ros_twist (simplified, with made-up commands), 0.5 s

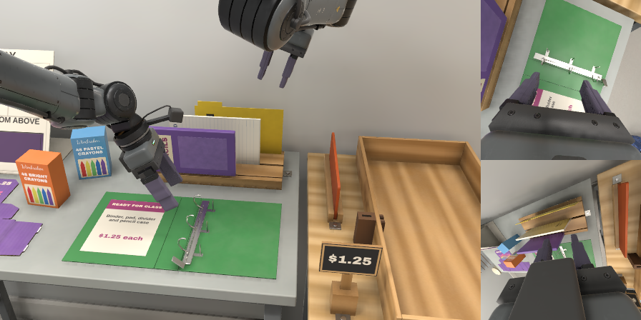R 455 -239 1025, 13 26 -96, -27 -92 -29, 40. L 255 -27 864, -3 -45 -89, -100 0 3, 80. Base. Camera -509 -149 1386, 86 -2 -51, -2 -100 0

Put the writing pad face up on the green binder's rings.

right_twist: {linear: {x: 0.008, y: 0.053, z: -0.021}, angular: {x: 0.00, y: -0.26, z: 0.83}}
right_gripper: {position: 0.040}
left_twist: {linear: {x: -0.031, y: -0.013, z: -0.046}, angular: {x: -0.11, y: -0.05, z: -0.26}}
left_gripper: {position: 0.080}
cmd_vel: {linear: {x: 0.000, y: 0.000}, angular: {z: 0.000}}
